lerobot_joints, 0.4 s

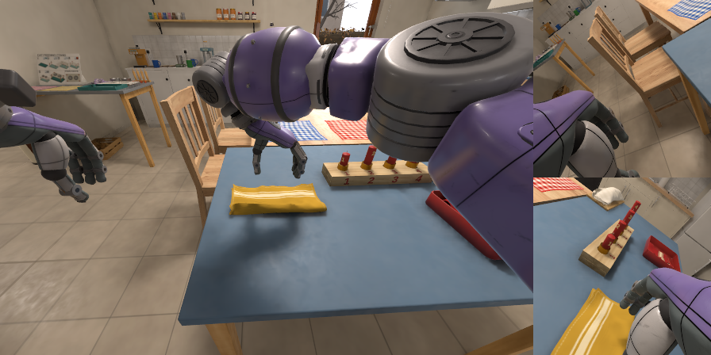R joints 149 -1 -109 58 -86 115 -40, 610 -47 99, 0 -1 -100, 0 -100 1, 76, tips 15 1 124, 21 92 125, 4 92 126, -13 93 122. L joints 142 73 -74 127 76 -94 62, 493 279 153, 0 0 -100, -98 -21 0, 36, tips 15 -21 124, 21 -72 125, 4 -72 125, -13 -73 122. Torso joints 201. Base. Camera 234 -4 337, 82 -4 -57, -5 -100 0
{"right_j1.pos": 149.3, "right_j2.pos": -1.0, "right_j3.pos": -108.9, "right_j4.pos": 57.7, "right_j5.pos": -86.4, "right_j6.pos": 115.3, "right_j7.pos": -39.9, "right_grip.pos": 79, "right_thumb_x.pos": 15.1, "right_thumb_y.pos": 1.4, "right_thumb_z.pos": 124.4, "right_index_x.pos": 21.0, "right_index_y.pos": 92.3, "right_index_z.pos": 125.5, "right_middle_x.pos": 3.7, "right_middle_y.pos": 92.5, "right_middle_z.pos": 125.6, "right_ring_x.pos": -12.8, "right_ring_y.pos": 92.8, "right_ring_z.pos": 121.5, "left_j1.pos": 142.1, "left_j2.pos": 73.2, "left_j3.pos": -73.9, "left_j4.pos": 126.7, "left_j5.pos": 76.1, "left_j6.pos": -94.5, "left_j7.pos": 62.2, "left_grip.pos": 38, "left_thumb_x.pos": 15.3, "left_thumb_y.pos": -21.0, "left_thumb_z.pos": 123.9, "left_index_x.pos": 20.6, "left_index_y.pos": -72.2, "left_index_z.pos": 125.1, "left_middle_x.pos": 3.7, "left_middle_y.pos": -72.4, "left_middle_z.pos": 125.5, "left_ring_x.pos": -12.6, "left_ring_y.pos": -72.9, "left_ring_z.pos": 121.6, "t1.pos": 201.4, "forward.pos": 0.0, "left.pos": 0.0, "turn_left.pos": 0.0}

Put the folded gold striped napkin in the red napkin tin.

{"right_j1.pos": 147.3, "right_j2.pos": -1.4, "right_j3.pos": -113.7, "right_j4.pos": 60.3, "right_j5.pos": -84.3, "right_j6.pos": 109.8, "right_j7.pos": -36.8, "right_grip.pos": 79, "right_thumb_x.pos": 15.1, "right_thumb_y.pos": 1.5, "right_thumb_z.pos": 124.4, "right_index_x.pos": 21.0, "right_index_y.pos": 92.5, "right_index_z.pos": 125.5, "right_middle_x.pos": 3.7, "right_middle_y.pos": 92.7, "right_middle_z.pos": 125.6, "right_ring_x.pos": -12.7, "right_ring_y.pos": 93.0, "right_ring_z.pos": 121.5, "left_j1.pos": 142.0, "left_j2.pos": 73.2, "left_j3.pos": -73.9, "left_j4.pos": 126.7, "left_j5.pos": 76.1, "left_j6.pos": -94.4, "left_j7.pos": 62.3, "left_grip.pos": 38, "left_thumb_x.pos": 15.3, "left_thumb_y.pos": -20.9, "left_thumb_z.pos": 123.9, "left_index_x.pos": 20.5, "left_index_y.pos": -72.2, "left_index_z.pos": 125.0, "left_middle_x.pos": 3.6, "left_middle_y.pos": -72.4, "left_middle_z.pos": 125.4, "left_ring_x.pos": -12.5, "left_ring_y.pos": -73.3, "left_ring_z.pos": 121.5, "t1.pos": 201.7, "forward.pos": 0.0, "left.pos": 0.2, "turn_left.pos": 0.0}
